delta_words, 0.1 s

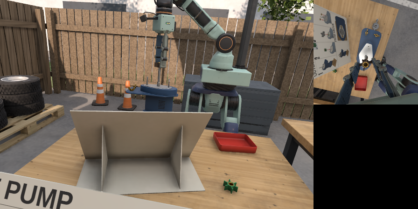R 23 106 868, 0 100 -1, -34 1 94, 46. Base. Camera 479, 2 33 94, 100 -7 0

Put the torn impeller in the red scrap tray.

R right 15 up 21 near 1 tipaway 0 close 11 B500500500
